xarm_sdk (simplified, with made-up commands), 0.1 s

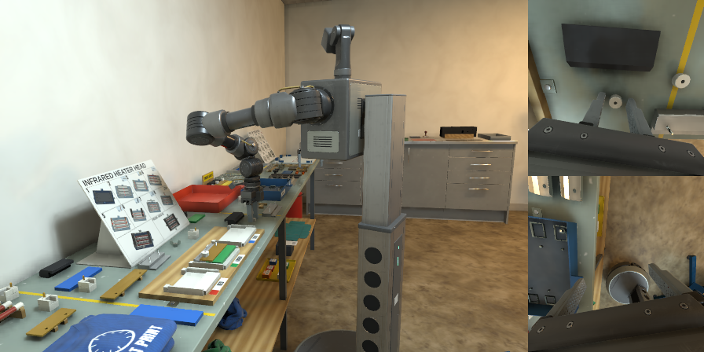R 411 -444 148, 0 0 -100, -75 -66 0, 110. L 363 159 17, -1 0 -100, 16 -99 0, 38. Base. Camera -497 1322 461, 56 -81 -18, -83 -56 -2
right.set_servo_cartesian([411.1, -443.5, 147.7, 180.0, -0.2, -48.5])
right.set_gripper_position(850)
left.set_servo_cartesian([362.6, 159.1, 17.3, 179.8, 0.4, 9.1])
left.set_gripper_position(293)
base.move(0.0, 0.0, 0.0)

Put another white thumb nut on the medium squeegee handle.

right.set_servo_cartesian([411.2, -443.4, 147.7, 179.9, -0.2, -48.5])
left.set_servo_cartesian([362.1, 159.6, 17.0, 179.8, 0.4, 9.1])
left.set_gripper_position(93)
base.move(0.1, 0.0, 0.0)
